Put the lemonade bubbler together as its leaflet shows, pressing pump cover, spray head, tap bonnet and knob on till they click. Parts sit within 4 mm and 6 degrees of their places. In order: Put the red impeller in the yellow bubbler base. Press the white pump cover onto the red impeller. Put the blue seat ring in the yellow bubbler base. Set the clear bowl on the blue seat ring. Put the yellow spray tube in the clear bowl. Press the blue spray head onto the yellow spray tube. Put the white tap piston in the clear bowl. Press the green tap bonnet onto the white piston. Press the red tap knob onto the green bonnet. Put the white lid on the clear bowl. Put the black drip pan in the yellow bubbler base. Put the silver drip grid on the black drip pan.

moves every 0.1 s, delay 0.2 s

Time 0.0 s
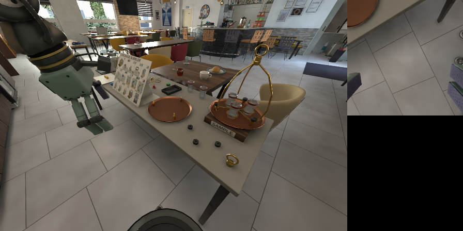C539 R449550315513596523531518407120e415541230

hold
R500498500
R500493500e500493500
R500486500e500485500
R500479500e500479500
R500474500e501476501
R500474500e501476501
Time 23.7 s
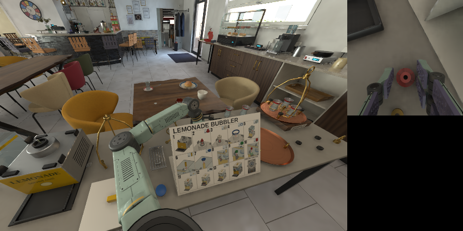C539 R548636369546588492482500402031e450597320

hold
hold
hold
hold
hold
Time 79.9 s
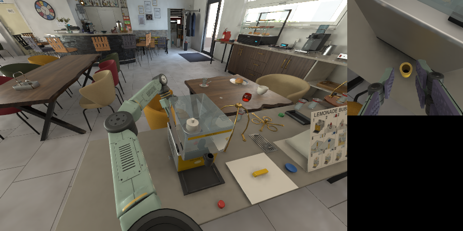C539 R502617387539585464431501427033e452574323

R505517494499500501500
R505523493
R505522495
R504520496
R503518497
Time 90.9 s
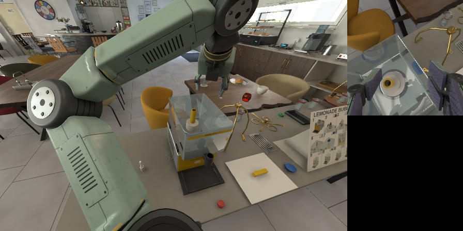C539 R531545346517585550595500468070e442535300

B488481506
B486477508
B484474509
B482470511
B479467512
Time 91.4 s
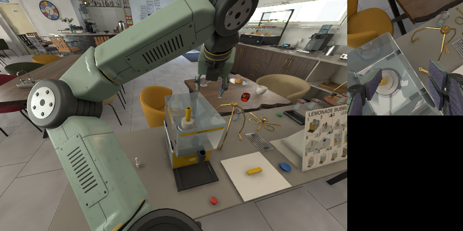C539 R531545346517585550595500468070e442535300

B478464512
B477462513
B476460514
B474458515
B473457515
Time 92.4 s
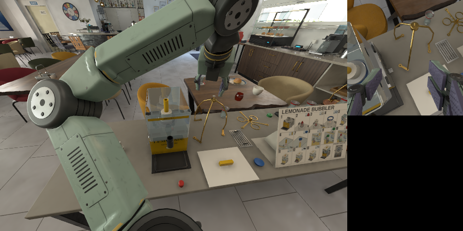C539 R531545346517585550595500468070e442535300

B472453516
B472454516
B473456515
B474458514
B475459515
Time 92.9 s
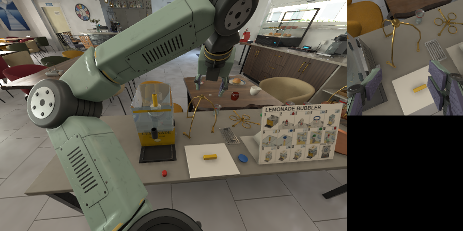C539 R531545346517585551595500468070e441535301

B476461514
B478463513
B479466512
B481469511
B482472509
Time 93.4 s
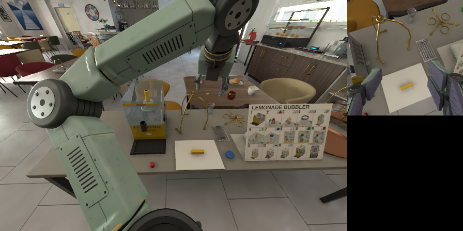C539 R531545346517585550595500468070e442535300

B485475508
B487479507
B490484506
B492488505
B494491503
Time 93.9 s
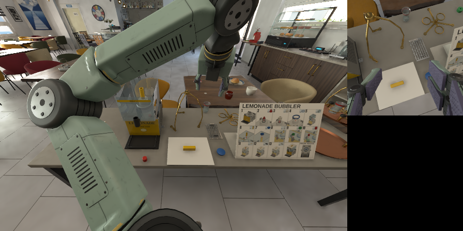C539 R531545346517585551595500468070e442535300

B497495501
hold
hold
R505514500499502500500
R513529499499503500500
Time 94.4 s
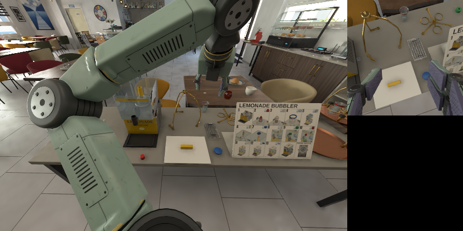C539 R531545346517585551595500468070e442535300

R519543499499504500500
R521549498499505501500
R522553497498506501500e504520517
R523553498498507500500
R522552499498506500500
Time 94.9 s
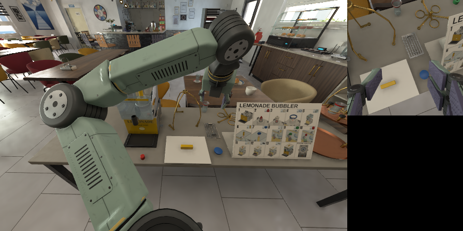C539 R538561345519586548593500463070e442540304

R522553498498506501500
R522552498498506501500
R523553498498506500500
R522552498498506500500
R522552498498506501500e514524518
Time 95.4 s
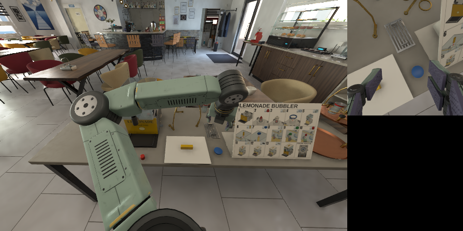C539 R550589345522588543588501453070e447550313

R521553498499506501500e517527518
R519551498499505500500e515525515
R512542499499503500500
R506533500500502500500
R502518501
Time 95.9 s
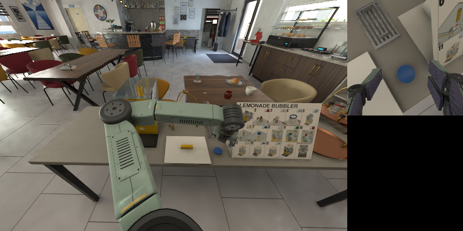C539 R561616343525589538583500444070e455561322

R500506500
hold
hold
hold
hold
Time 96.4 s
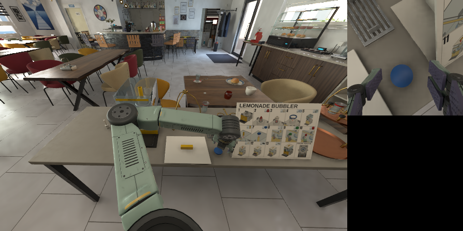C539 R562626343526589537582500443070e456566324

R500499501
hold
R500500501
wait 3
R498513502
R496525504
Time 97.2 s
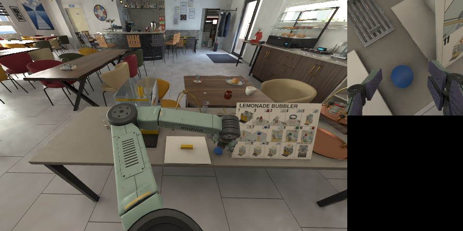C539 R562625344526589537582500443070e456566324

R497530503
R499527501
R500517499
hold
hold
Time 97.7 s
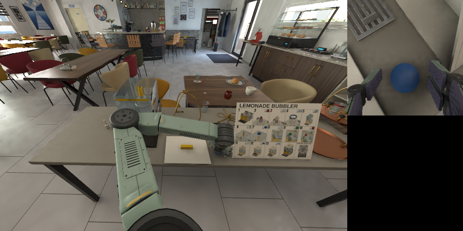C539 R561637345526589537582500443070e456572325

R500500500
R500500500500500500460
R500500500500500500460
R500500500500500500460
R500500500500500500460
R500500500500500500460
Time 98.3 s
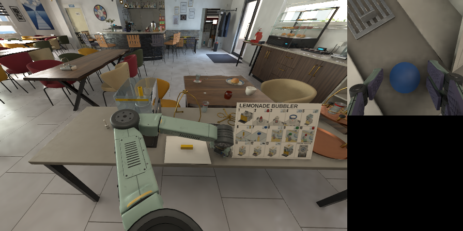C539 R561638345526589537582500443063e456573325

R500500500500500500460
R500500500500500500490
R500500500500500500490
R500498500500500500490
R498485501
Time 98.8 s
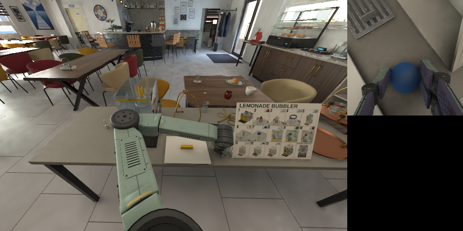C539 R561638345526589537582500443044e456573325

R494471503500499500500
R483461508499496500500
R472458513499494500500
R465458517500493500500
R463460517500493500500
